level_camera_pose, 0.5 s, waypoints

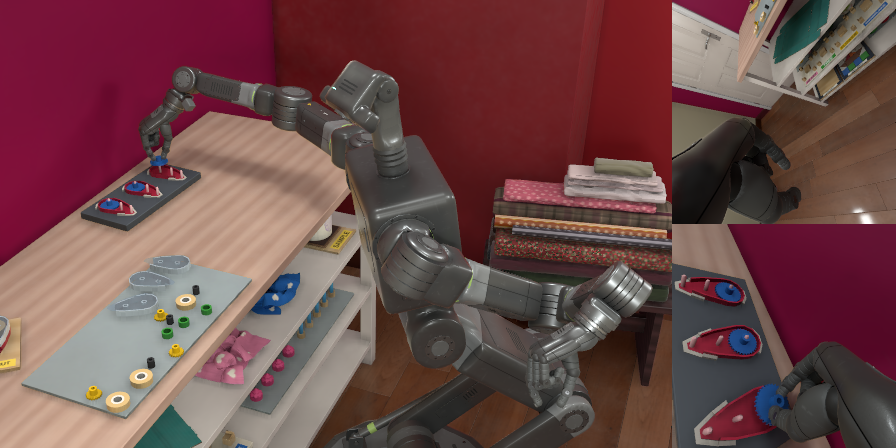R -492 1049 2150, 0 100 0, -96 0 -29, 3, tips 15 34 124, 16 59 126, 7 44 67, -10 42 59, -22 40 54. L 343 1019 1140, -4 91 -41, 100 0 -10, 12, tips 15 -27 124, 16 -65 126, 7 -44 74, -10 -40 66, -21 -39 59. Base. Camera 1941, -1 51 86, 100 1 0
R377762787500600500404500471003t500500500i500500500m500500500r500500500l500500500 L586755535496591459600500490012t500500500i500500500m500500500r500500500l500500500 B500500500

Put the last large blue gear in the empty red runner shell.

R377764788500600500404500470000t501506498i501494498m500500501r500499500 Lm500500499l501500499
